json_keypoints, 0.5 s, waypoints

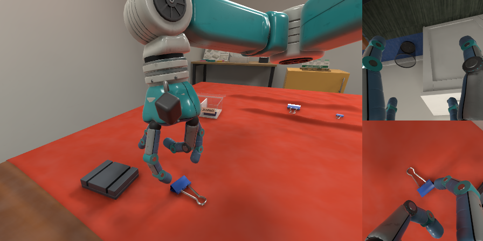R 314 -220 785, -19 -2 -98, 98 8 -19, 64, tips 0 23 83, 32 0 123, 0 100 105, -31 0 124. L 476 287 904, 36 4 -93, -73 63 -26, 126, tips 0 73 123, 73 0 123, 0 -73 123, -73 0 123. Base. Head -43 22. Camera 146 -63 951, 68 -63 -37, -68 -73 0
{"right": {"points": [337.2, -217.3, 902.4, 273.5, -223.6, 792.6, 355.5, -216.6, 776.6], "thumb": [0.0, 23.0, 83.3], "index": [31.5, 0.0, 123.2], "middle": [0.0, 100.3, 104.5], "ring": [-31.4, 0.0, 123.5]}, "left": {"points": [432.3, 281.7, 1016.1, 422.0, 332.4, 885.4, 529.4, 240.8, 923.2], "thumb": [0.0, 72.7, 123.1], "index": [72.8, 0.0, 123.1], "middle": [0.0, -72.8, 123.1], "ring": [-72.8, 0.0, 123.1]}, "base": [0.0, 0.0, 0.000], "head": [-0.749, 0.380]}

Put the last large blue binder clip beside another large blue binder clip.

{"right": {"points": [336.6, -215.9, 896.0, 272.6, -222.6, 786.4, 354.7, -214.6, 770.2], "thumb": [0.0, 23.0, 85.5], "index": [32.3, 0.0, 123.9], "middle": [0.0, 99.8, 105.0], "ring": [-31.6, 0.0, 123.5]}, "left": {"points": [432.2, 281.4, 1016.1, 421.9, 332.1, 885.5, 529.3, 240.5, 923.2]}}
